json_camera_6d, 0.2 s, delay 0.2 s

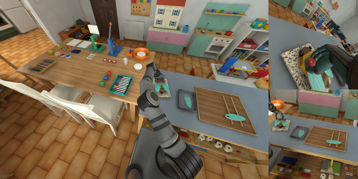R 222 -81 827, -1 59 80, 96 -22 17, 32, tips 11 17 104, 18 62 105, 3 61 106. Base. Camera 671, 0 -60 -80
{"arm": {"position": [0.222, -0.081, 0.827], "rotation": [-0.274, -0.774, 0.570, 0.962, -0.217, 0.168], "gripper": 0.032, "thumb": [0.011, 0.017, 0.104], "index": [0.018, 0.062, 0.105], "middle": [0.003, 0.061, 0.106]}, "base": [0.000, 0.000, 0.000]}

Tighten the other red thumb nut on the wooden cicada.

{"arm": {"position": [0.222, -0.086, 0.820], "rotation": [-0.413, -0.733, 0.540, 0.911, -0.328, 0.250], "gripper": 0.033, "thumb": [0.013, 0.017, 0.104], "index": [0.018, 0.062, 0.105], "middle": [0.003, 0.062, 0.106]}, "base": [0.000, 0.000, 0.000]}
